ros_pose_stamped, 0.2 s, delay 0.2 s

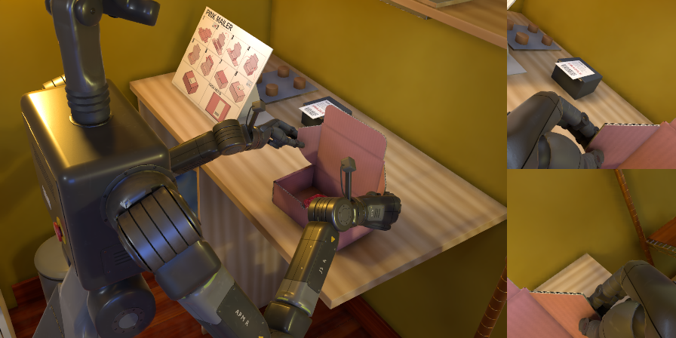R 588 -114 1038, 63 64 -44, 72 -70 1, 0, tips 15 41 124, 22 53 127, 4 55 125, -13 46 121, -28 49 109. L 557 167 1036, 75 -49 -44, -55 -84 0, 0, tips 15 -40 124, 23 -53 126, 7 -54 126, -10 -41 57, -22 -41 51. Base. Camera -185 -773 1797, 44 69 -58, 86 -51 4
right_pose: {position: {x: 0.5882, y: -0.1141, z: 1.0381}, orientation: {x: -0.782, y: -0.331, z: -0.487, w: 0.203}}
right_gripper: {position: 0.0000}
right_thumb: {thumb_x: 0.0149, thumb_y: 0.0410, thumb_z: 0.1242}
right_index: {index_x: 0.0221, index_y: 0.0532, index_z: 0.1265}
right_middle: {middle_x: 0.0038, middle_y: 0.0552, middle_z: 0.1253}
right_ring: {ring_x: -0.0126, ring_y: 0.0459, ring_z: 0.1209}
right_little: {little_x: -0.0281, little_y: 0.0486, little_z: 0.1094}
left_pose: {position: {x: 0.5574, y: 0.1671, z: 1.0356}, orientation: {x: 0.813, y: -0.242, z: 0.509, w: 0.150}}
left_gripper: {position: 0.0000}
left_thumb: {thumb_x: 0.0146, thumb_y: -0.0404, thumb_z: 0.1236}
left_index: {index_x: 0.0233, index_y: -0.0527, index_z: 0.1256}
left_middle: {middle_x: 0.0068, middle_y: -0.0541, middle_z: 0.1255}
left_ring: {ring_x: -0.0102, ring_y: -0.0413, ring_z: 0.0566}
left_little: {little_x: -0.0216, little_y: -0.0409, little_z: 0.0513}
base: {forward: 0.0000, left: 0.0000, turn_left: 0.000}

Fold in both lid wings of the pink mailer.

right_pose: {position: {x: 0.5804, y: -0.1016, z: 1.0373}, orientation: {x: -0.825, y: -0.199, z: -0.514, w: 0.125}}
right_thumb: {thumb_x: 0.0167, thumb_y: 0.0539, thumb_z: 0.1192}
right_index: {index_x: 0.0201, index_y: 0.0399, index_z: 0.1214}
right_middle: {middle_x: 0.0046, middle_y: 0.0499, middle_z: 0.1228}
right_ring: {ring_x: -0.0129, ring_y: 0.0469, ring_z: 0.1214}
right_little: {little_x: -0.0280, little_y: 0.0486, little_z: 0.1094}
left_pose: {position: {x: 0.5514, y: 0.1519, z: 1.0346}, orientation: {x: 0.840, y: -0.114, z: 0.526, w: 0.067}}
left_thumb: {thumb_x: 0.0168, thumb_y: -0.0513, thumb_z: 0.1196}
left_index: {index_x: 0.0223, index_y: -0.0457, index_z: 0.1222}
left_middle: {middle_x: 0.0058, middle_y: -0.0446, middle_z: 0.1208}
left_ring: {ring_x: -0.0102, ring_y: -0.0433, ring_z: 0.0556}
left_little: {little_x: -0.0213, little_y: -0.0410, little_z: 0.0509}
base: {forward: 0.0000, left: 0.0001, turn_left: 0.000}
